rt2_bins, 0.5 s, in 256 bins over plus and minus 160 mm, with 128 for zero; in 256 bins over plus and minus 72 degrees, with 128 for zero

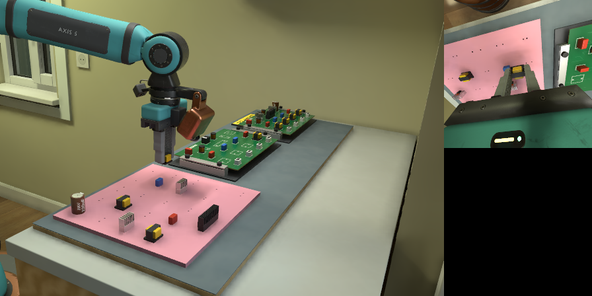R 590 110 80, -1 -1 -100, 14 99 -1, 27. Camera 975 -674 409, -29 90 -33, 95 32 5

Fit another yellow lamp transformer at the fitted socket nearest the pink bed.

0 181 201 127 128 128 128 255
